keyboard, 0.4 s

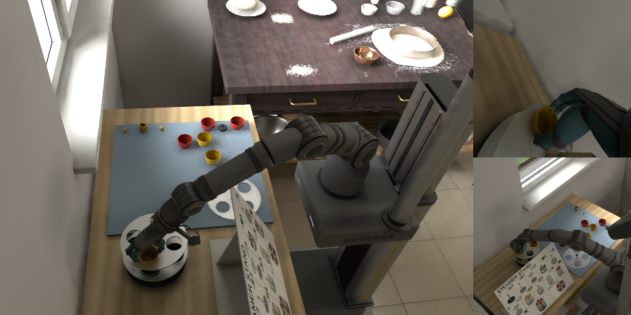R -152 971 579, -5 99 10, -91 0 -40, 45, tips 13 10 105, 17 68 105, 3 68 106. Base. Camera 1095, 5 72 69, 100 -8 0

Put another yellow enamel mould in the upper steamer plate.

> f1 x15 thumb 0 -7 1 index 0 5 1 middle 0 2 1
